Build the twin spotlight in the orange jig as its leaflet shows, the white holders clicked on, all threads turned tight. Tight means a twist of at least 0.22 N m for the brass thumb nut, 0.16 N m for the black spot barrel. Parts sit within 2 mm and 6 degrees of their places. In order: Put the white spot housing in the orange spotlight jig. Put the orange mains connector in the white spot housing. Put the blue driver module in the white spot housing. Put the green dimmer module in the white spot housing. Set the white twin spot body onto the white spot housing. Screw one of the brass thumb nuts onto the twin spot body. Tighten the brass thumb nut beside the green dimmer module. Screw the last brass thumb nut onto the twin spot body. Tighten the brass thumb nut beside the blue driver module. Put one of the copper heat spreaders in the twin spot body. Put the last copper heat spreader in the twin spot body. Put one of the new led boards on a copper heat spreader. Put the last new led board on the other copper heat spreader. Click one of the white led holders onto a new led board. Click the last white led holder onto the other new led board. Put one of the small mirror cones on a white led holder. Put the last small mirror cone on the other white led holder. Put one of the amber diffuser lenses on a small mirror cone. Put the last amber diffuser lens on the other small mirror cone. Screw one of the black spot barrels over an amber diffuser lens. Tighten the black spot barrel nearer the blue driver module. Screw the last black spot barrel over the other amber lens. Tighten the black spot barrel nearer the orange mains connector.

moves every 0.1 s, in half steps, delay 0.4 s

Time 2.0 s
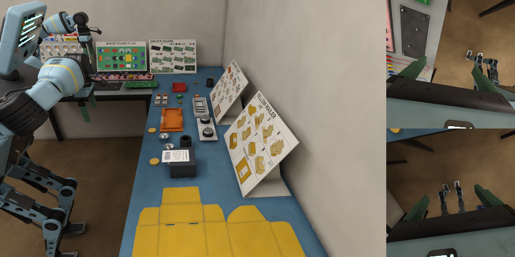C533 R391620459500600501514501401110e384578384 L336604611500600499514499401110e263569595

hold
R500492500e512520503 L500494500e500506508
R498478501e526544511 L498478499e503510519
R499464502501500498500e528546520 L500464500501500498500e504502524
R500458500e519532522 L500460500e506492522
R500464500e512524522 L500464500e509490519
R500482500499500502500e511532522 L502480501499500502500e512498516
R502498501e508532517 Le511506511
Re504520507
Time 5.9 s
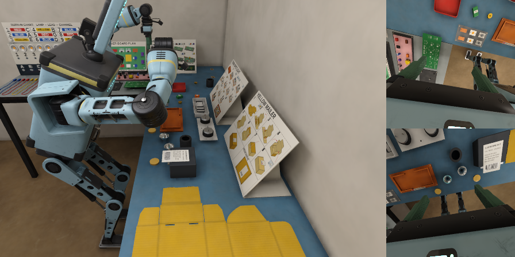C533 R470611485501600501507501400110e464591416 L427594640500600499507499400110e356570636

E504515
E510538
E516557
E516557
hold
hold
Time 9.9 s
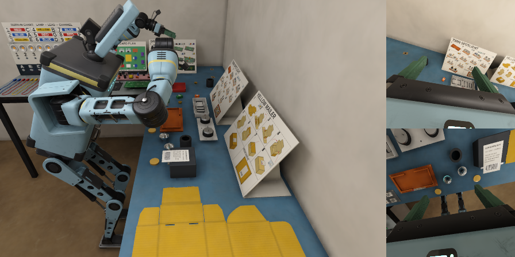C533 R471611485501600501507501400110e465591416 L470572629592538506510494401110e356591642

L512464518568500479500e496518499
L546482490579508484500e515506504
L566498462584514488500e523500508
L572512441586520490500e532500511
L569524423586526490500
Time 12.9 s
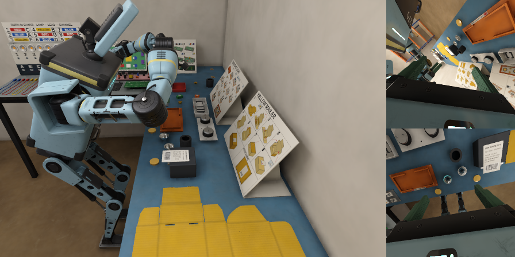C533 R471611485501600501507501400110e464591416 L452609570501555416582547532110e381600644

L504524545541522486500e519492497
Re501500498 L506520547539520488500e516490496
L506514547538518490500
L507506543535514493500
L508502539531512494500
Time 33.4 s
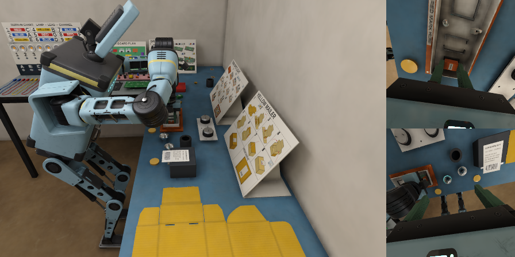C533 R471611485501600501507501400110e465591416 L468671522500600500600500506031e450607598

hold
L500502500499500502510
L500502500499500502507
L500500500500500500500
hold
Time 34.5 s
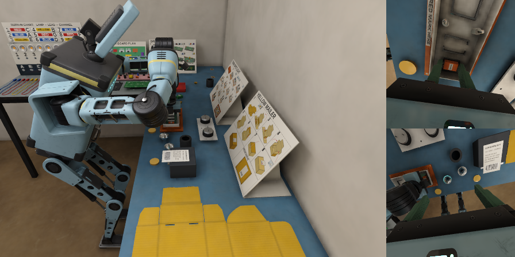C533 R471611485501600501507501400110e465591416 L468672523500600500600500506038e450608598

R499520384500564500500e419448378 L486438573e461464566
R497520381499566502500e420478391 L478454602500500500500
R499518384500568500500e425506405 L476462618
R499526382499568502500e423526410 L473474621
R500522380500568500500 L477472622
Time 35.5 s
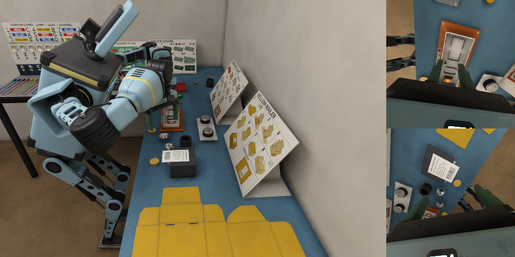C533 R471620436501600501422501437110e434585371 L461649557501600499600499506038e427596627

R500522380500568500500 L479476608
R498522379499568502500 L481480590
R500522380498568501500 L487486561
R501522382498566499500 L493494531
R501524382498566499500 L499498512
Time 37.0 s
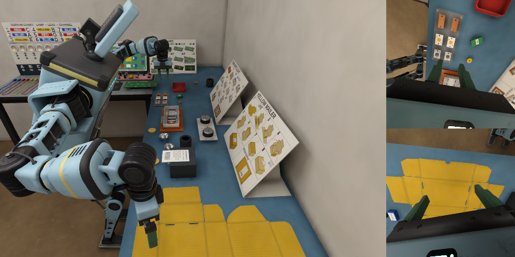C533 R470638339500600501469499595110e396600353 L451639603500600500600500506038e387599644

R504506472498518499500
R503500488
hold
hold
hold
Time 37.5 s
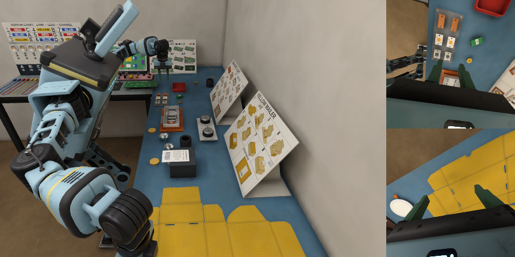C533 R470643314499600501518499598110e406599355 L451638603500600500600500506038e387599644

hold
R502500501
B500498501
B500494503
B500490505
B501485507
B501481509
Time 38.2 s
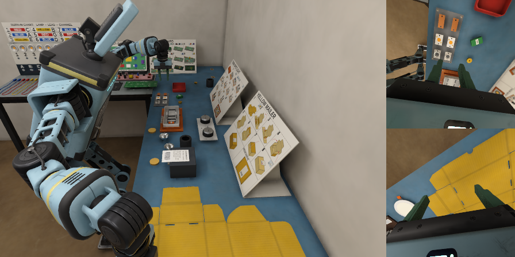C533 R470643312500600500521500598110e407599355 L451639603500600500600500506038e387599644

B502478511
B502475512
B502472513
B502469515
B502467517
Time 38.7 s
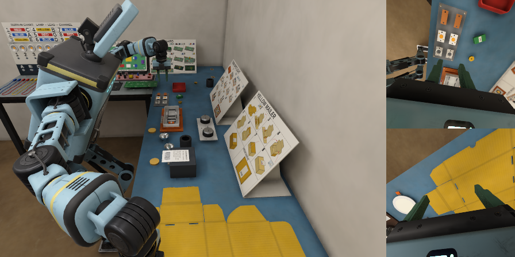C533 R475643308500600500519500598110e411599350 L450639599500600500600500508038e384599638

B502465517
B502463518
B503462518
B503462519
B503462519
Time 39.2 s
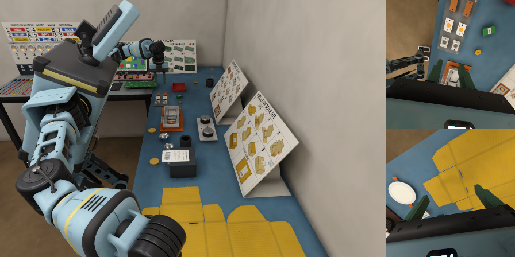C533 R487643299500600500513500599110e421599337 L447639588500600500599500513038e379599624

B503463518
B502463518
B502464518
B502466517
B502469515
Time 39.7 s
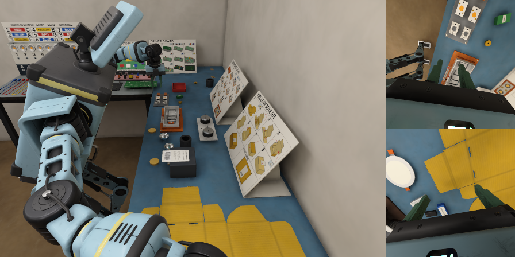C533 R504644288500600500507500600110e435599322 L443639573500600500598500520038e374599604

B502472514
B502474513
B502478511
B501481509
B501485507
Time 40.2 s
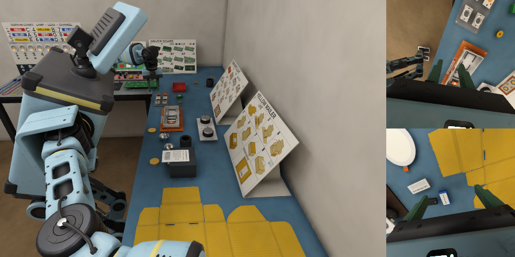C533 R520644278500600500500500600110e449599308 L441638559500600500596500526038e370599586

B501489505
B500493503
hold
hold
hold
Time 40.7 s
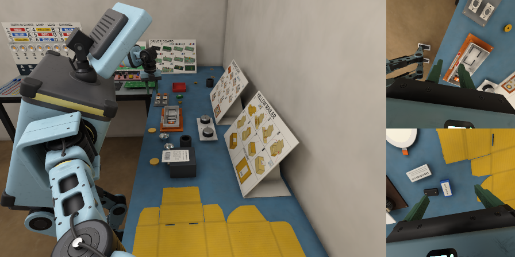C533 R530644273500600500496500600110e459599300 L440639551500600500595500530038e368599575

hold
hold
hold
hold
hold
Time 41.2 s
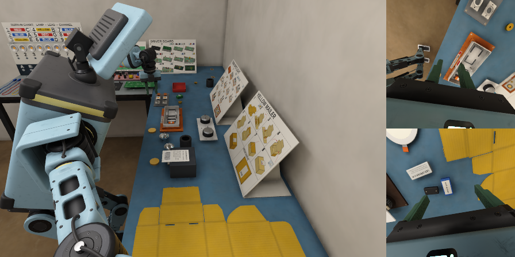C533 R531643273500600500496500600110e460599299 L440639550501600500595500531038e368599573

R502520501500500500460
R504542500500500500460
R506568501500500500460
R511584502500500500462
R509582501
R506568501
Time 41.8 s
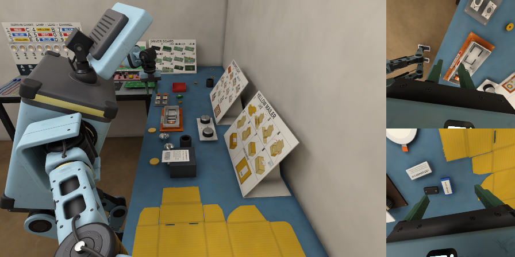C533 R531645273500600500496500600105e460599299 L440639550500600500595500531038e368599573

R503546502
R502524501
R500508500
hold
R500500500500498500500
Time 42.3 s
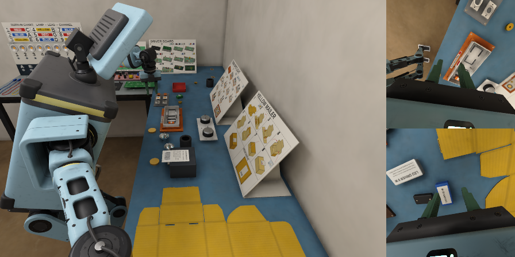C533 R534664273499600500496500600052e462603300 L440639550500600500595500531038e368599573

hold
hold
hold
hold
R501488498498508499538
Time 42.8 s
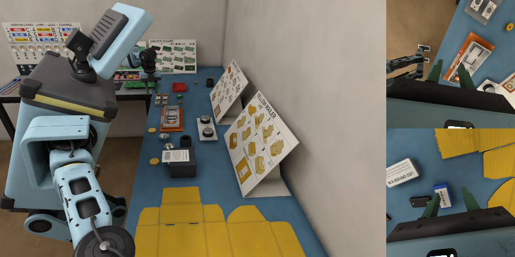C533 R534668273500600500495500600052e463604301 L440639550500600500595500531038e368599573

R502476497498520499500
R505480496496540500500
R506492494494560499500
R509500492490576497500
R509500489490584494500
R509500492491588492500
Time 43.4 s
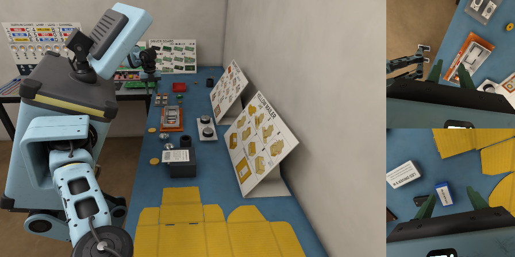C533 R534665273500600499506501600082e462604300 L440639550500600500595500531038e368599573

R508500491491588492500
R509500492492588491500
R510500490490586490500
R508500491492576491500e512494507
R507500492493562492500
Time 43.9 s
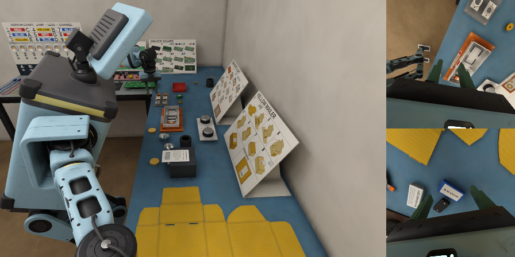C533 R536664270501600491572506569090e464604301 L440639550500600500595500531038e368599573

R505504496495538493500
R501512498498516496500
R500510500
R500504500500502500500
hold
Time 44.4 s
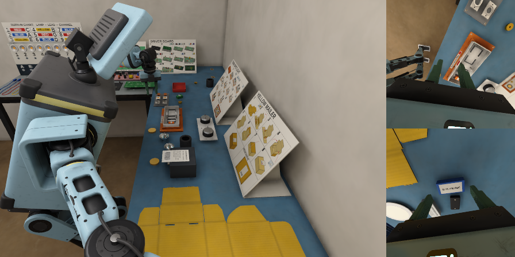C533 R539664268500599485600501508090e466603303 L440639550500600500595500531038e368599573

hold
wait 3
R500500500501484503462 L506500501
R500502500504468505500 L512500503
R502502501507450508500
R503502499507434511500 L503500499
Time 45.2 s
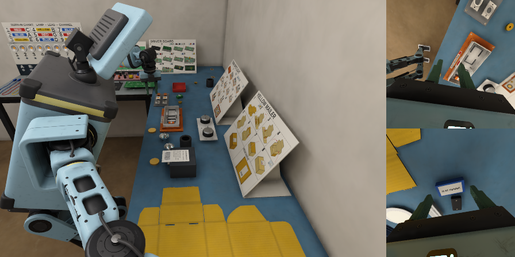C533 R539666268500599484600500503090e466604303 L440639550500600500595500531038e368599573

R501502498508424509500
R498504499508420509500
R498502499508420507500
R503502499508420507500
R501502498509418505500
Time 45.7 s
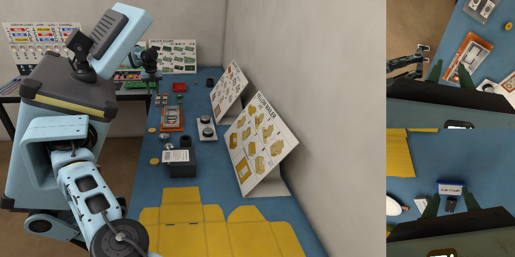C533 R539666268500599488592505538052e468604305 L442639550500600500595500531038e369599573

R502504501509420505500
R499502497508430502500
R502502501506444501500
R500500500503464502500
R500500500502480501500
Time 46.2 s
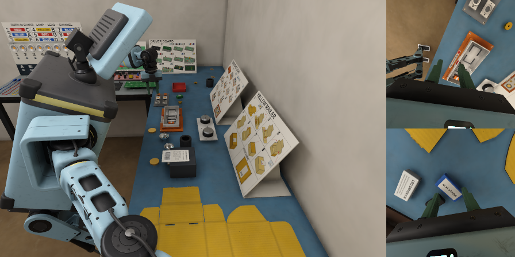C533 R539667268500600495541504591052e471605307 L442639550500600500595500531038e369599573

hold
hold
hold
hold
hold
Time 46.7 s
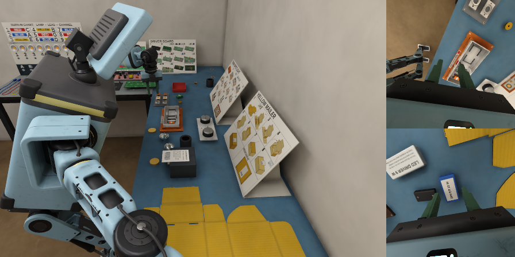C533 R539667268500600500497500600052e475606311 L442639550500600500595500531038e369599573

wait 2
R498520499
R498538499
R498538499
R500524500501500498500
hold
R498502499 L500500500
hold
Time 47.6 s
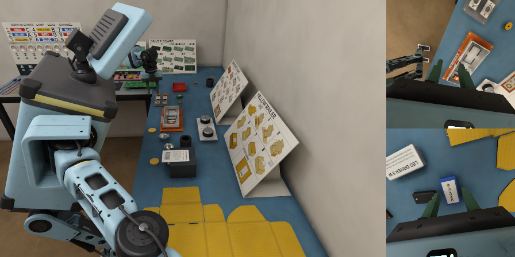C533 R539671267500600500497500600052e476608312 L442639550500600500595500531038e369599573

R500500500500500500460
R500500500500500500460
R500500500500500500460
R500500500500500500490
R500500500500500500490
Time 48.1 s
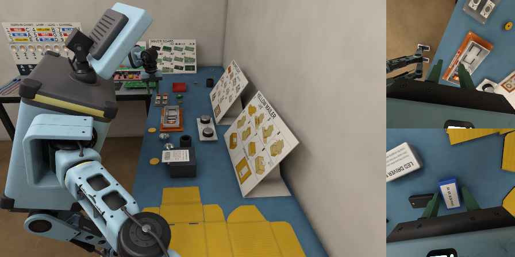C533 R538674267501600500497500600052e476610312 L442639550501600500595500531038e369599573

R500500500500500500490
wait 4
R501476503
R499450506500498500500
R494436519500494500500
R489438531500490500500
R487438539499490502500
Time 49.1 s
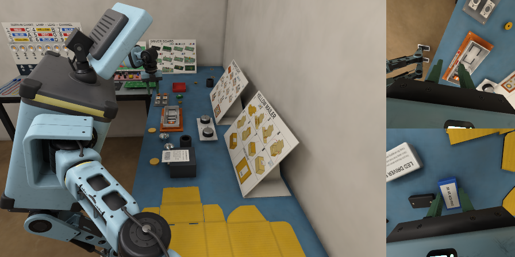C533 R539674267501600500497500600037e476610312 L442639550500600500595500531038e369599573

R483446555501486503500
R476454574502478501500
R470462589502472501500
R467474606502468501500
R464488620502464501500
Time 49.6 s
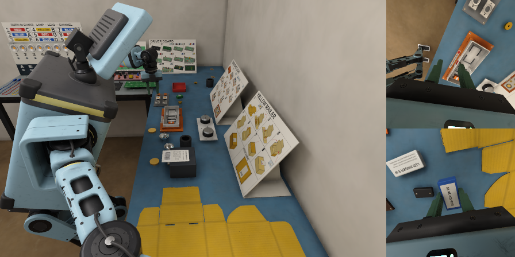C533 R537659273501600499491501600037e465603302 L442639550500600500595500531038e369599573

R459494624502464501500
R459494624503464502500
R461494625503462502500
R461496625502462501500
R461494625502462501500
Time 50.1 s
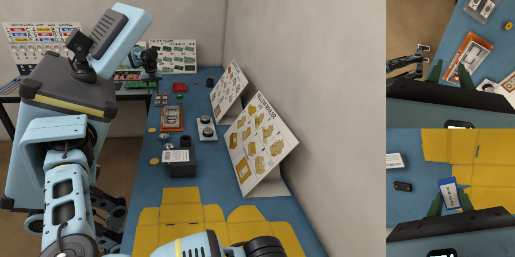C533 R528650299501600499465502594037e452600295 L442639550500600500595500531038e369599573

R461494625502464504500
R460494627502462504500
R461496623502462501500e547500522
R461494623502464501500e556496530
R461492625502464501500e567494543
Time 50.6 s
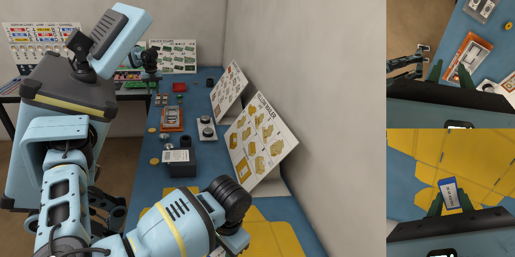C533 R517649331501600499435502576037e450600294 L442639550500600500595500531038e369599573

R461494625502462501500e572494551
R462494623502464501500e577492563
R460494622502464501500
R460492622502464501500
R459492624502462501500
